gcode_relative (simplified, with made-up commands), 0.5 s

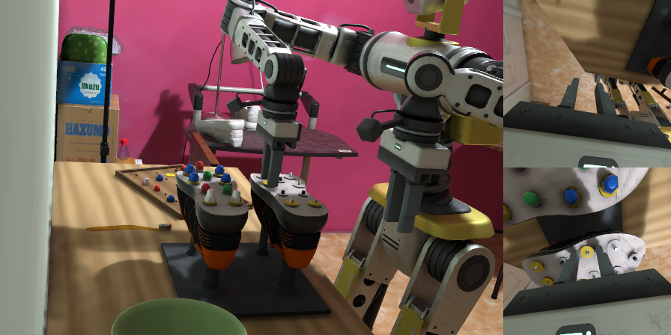R 359 -7 987, 0 0 -100, -13 -99 -1, 32. L 330 359 1047, 0 0 -100, -14 -99 0, 30. Base. Camera 892 1043 1350, -41 -87 -28, -91 39 12

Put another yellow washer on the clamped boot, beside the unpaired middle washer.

T1 G91 G1 X-5.1 Y-79.2 Z42.5 A-0.1 B0.4 C-15.3 S32.2
